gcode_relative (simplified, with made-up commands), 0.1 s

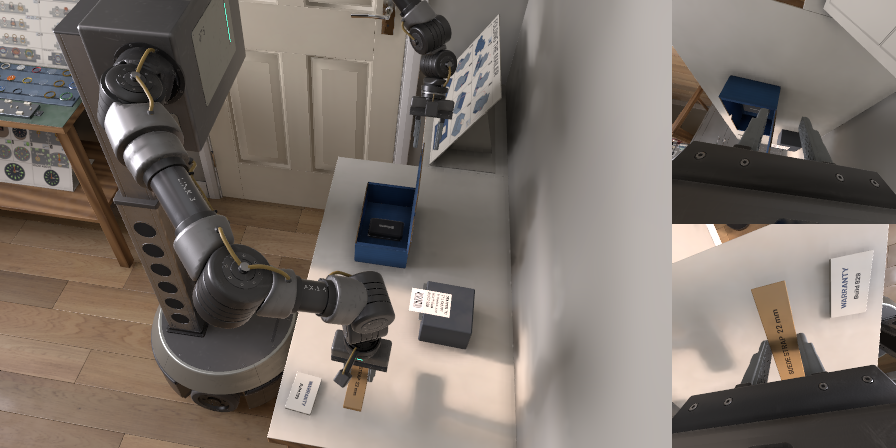R 506 -453 66, 0 0 -100, -100 7 0, 36. L 596 189 146, -2 -57 -82, 100 -3 0, 44. Base. Camera 542 -981 1156, -10 64 -76, 99 16 0

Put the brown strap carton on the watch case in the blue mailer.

T1 G91 G1 X0.0 Y0.0 Z0.0 A0.0 B0.0 C0.0 S28.5
